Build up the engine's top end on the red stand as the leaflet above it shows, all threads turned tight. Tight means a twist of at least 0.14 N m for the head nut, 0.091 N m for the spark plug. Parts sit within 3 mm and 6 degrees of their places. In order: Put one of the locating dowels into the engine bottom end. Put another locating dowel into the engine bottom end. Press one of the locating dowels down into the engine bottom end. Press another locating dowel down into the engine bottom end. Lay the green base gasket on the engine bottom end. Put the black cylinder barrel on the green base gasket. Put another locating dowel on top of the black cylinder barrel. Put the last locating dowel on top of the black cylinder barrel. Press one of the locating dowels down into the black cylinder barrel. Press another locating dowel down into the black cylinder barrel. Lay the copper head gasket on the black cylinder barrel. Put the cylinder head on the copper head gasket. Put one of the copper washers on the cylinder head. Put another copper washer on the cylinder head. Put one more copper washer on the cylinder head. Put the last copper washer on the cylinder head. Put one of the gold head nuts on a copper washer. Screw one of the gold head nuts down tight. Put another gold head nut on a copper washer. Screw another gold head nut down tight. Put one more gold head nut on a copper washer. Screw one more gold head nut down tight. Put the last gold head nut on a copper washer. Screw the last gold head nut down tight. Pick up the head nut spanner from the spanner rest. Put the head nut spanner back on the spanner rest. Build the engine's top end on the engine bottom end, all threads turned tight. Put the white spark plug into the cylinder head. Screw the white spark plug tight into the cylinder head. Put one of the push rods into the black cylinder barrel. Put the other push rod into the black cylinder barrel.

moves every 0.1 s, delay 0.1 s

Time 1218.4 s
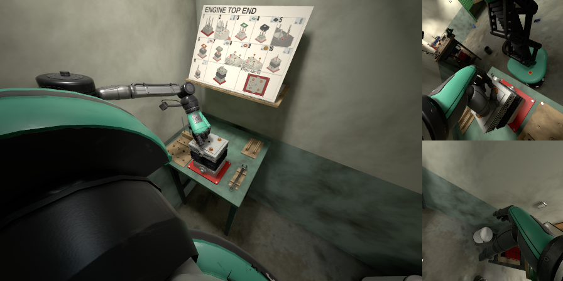C545 R644536223501600500568499573096t515488623i521606624m504606625r487607622l472604602e601550154 L484613357501600500458501591003t518467606i519442608m506456564r490459557l479460552e416541327 E543545

L500502500500549501500
L500502500500539500500r500499499l500499499
L500502501499525500500
L500502501499512500500
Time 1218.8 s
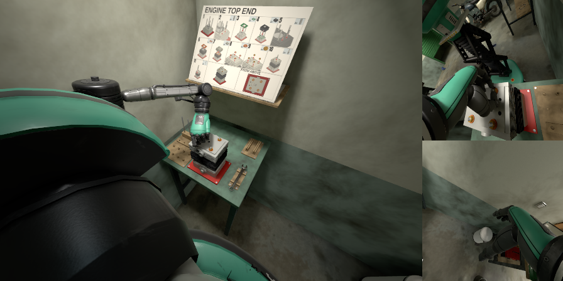C545 R644537223501600500568499573096t515488623i521606624m504606625r487607622l472604602e601550154 L484614357500600499518500598003t518467606i519442608m506455563r490458556l478458551e427546334 E543545

L500501501500504501500
hold
L500502501500501500500
hold
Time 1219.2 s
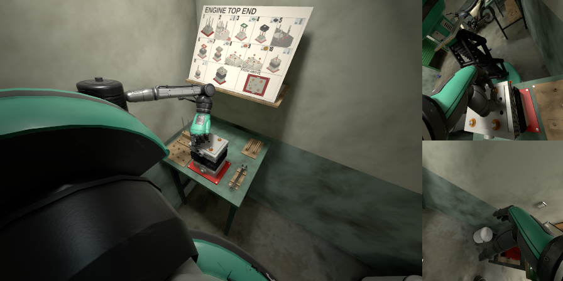C545 R644536223501600500568499573096t515488623i521606624m504606625r487607622l472604602e601550154 L483614357500600499523501597003t518467606i519442608m506455563r490458556l478458551e429547334 E543545

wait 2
Lt500497499i500504499
Lt500501500i500501500
Li500499500
Lt500502500i500498500
Lt500503500i500497500
Lt500503500i500497500
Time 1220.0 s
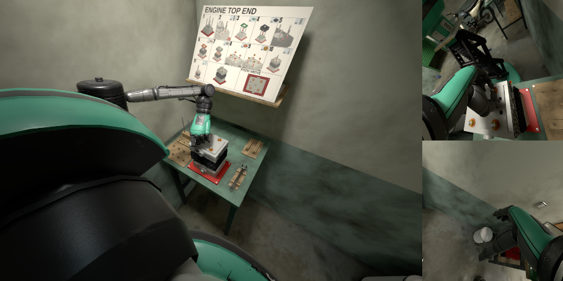C545 R644536223501600500568499573096t515488623i521606624m504606625r487607622l472604602e601550154 L483614357500600499524501597005t518468606i518440608m506455563r490458556l478458551e429547334 E543545

Li500496500
hold
L500499500500495500500i499498500m500501505r500500503l501502502
L500499500500486500500m500502507r500501504l501503503
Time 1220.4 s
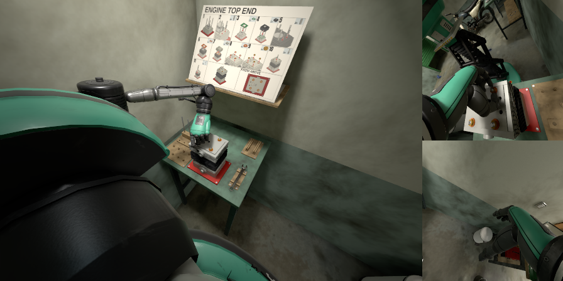C545 R644536223501600500568499573096t515488623i521606624m504606625r487607622l472604602e601550154 L484614357500600499524501597010t518471606i518436608m506455563r490458556l478458551e429547334 E543545

L500500500500474500500m500501507r500500505l501502506
L499500500500463500500m500500506r500500504
L499500500500455500500r500500504l500500503
L499499501500452499500r500500502l500500502
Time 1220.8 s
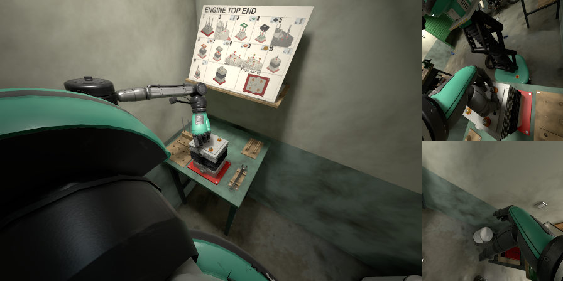C545 R644536223501600500568499573096t515488623i521606624m504606625r487607622l472604602e601550154 L484614357499600499483501599009t518471606i518436608m506457572r490458562l479461557e424546332 E543545

L500499501500452499500r500500502l500500502
L500499501500452499500m500500501
L500499500500457500500r500501501
L499500500500466500500r500501501
